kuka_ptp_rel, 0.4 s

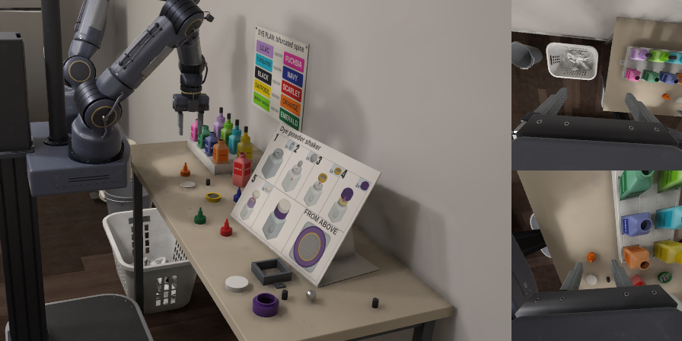R joints -7 41 30 110 -45 55 -19, 385 -28 984, 0 1 -100, 100 -9 0, 52. L joints 1 22 -10 74 -16 81 -9, 494 359 1153, 0 0 -100, 0 -100 0, 110. Torso joints 583. Base. Camera -199 -1847 1582, 39 85 -36, 92 -39 6

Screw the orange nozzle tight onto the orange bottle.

R: PTP_REL {A1 2.75, A2 4.03, A3 -3.80, A4 7.15, A5 -10.44, A6 -8.82, A7 -7.99}
